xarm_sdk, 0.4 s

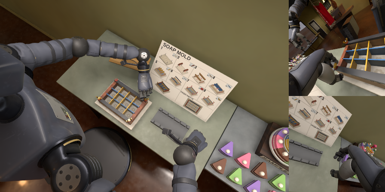R 440 -372 199, -1 0 -100, 100 -1 -1, 36, tips 15 21 125, 24 72 126, 6 72 126, -10 40 66, -21 39 59. L 457 -34 90, -17 -22 -96, 59 76 -28, 22, tips 15 -22 124, 15 -73 126, 6 -44 74, -10 -40 66, -22 -39 60. Base. Camera 200 -334 1054, 25 28 -93, 75 -66 1
right.set_servo_cartesian([439.8, -371.6, 198.7, -179.6, 0.0, 89.7])
right.set_gripper_position(317)
right.move_thumb(14.8, 21.4, 124.8)
right.move_index(24.3, 72.3, 125.5)
right.move_middle(6.3, 72.2, 125.8)
right.move_ring(-9.9, 40.2, 65.8)
right.move_little(-21.0, 38.7, 59.4)
left.set_servo_cartesian([457.4, -33.8, 89.8, -163.8, -0.1, 142.4])
left.set_gripper_position(193)
left.move_thumb(15.2, -21.6, 124.4)
left.move_index(15.5, -73.2, 125.7)
left.move_middle(6.1, -43.7, 73.9)
left.move_ring(-10.2, -40.0, 66.1)
left.move_little(-21.6, -38.6, 59.5)
base.move(0.0, 0.0, 0.0)

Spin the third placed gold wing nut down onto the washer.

right.set_servo_cartesian([440.0, -371.8, 198.3, -179.6, 0.0, 89.7])
right.move_thumb(15.0, 21.5, 124.8)
right.move_middle(6.3, 72.3, 125.8)
right.move_ring(-10.0, 40.3, 65.8)
right.move_little(-21.4, 39.0, 58.7)
left.set_servo_cartesian([486.6, -32.7, 89.2, -163.8, -0.1, 142.4])
left.set_gripper_position(188)
left.move_thumb(15.1, -21.7, 124.4)
left.move_index(14.5, -71.3, 125.0)
left.move_middle(6.0, -43.9, 74.1)
left.move_ring(-10.3, -39.9, 66.1)
left.move_little(-21.3, -38.7, 59.5)
